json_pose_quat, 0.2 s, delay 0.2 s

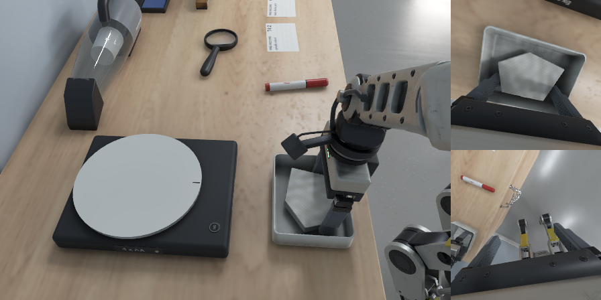R 339 38 251, 0 0 -100, 0 -100 0, 110. L 259 401 23, 10 10 -99, 73 -68 0, 103. Camera 72 742 554, 52 -41 -75, -64 -77 -3
{"right": {"position": [0.339, 0.038, 0.251], "rotation": [0.000, -1.000, 0.000, 0.000], "gripper": 0.110}, "left": {"position": [0.259, 0.401, 0.023], "rotation": [0.027, -0.916, -0.396, -0.064], "gripper": 0.103}}

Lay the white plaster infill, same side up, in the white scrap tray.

{"left": {"position": [0.259, 0.401, 0.019], "gripper": 0.089}}
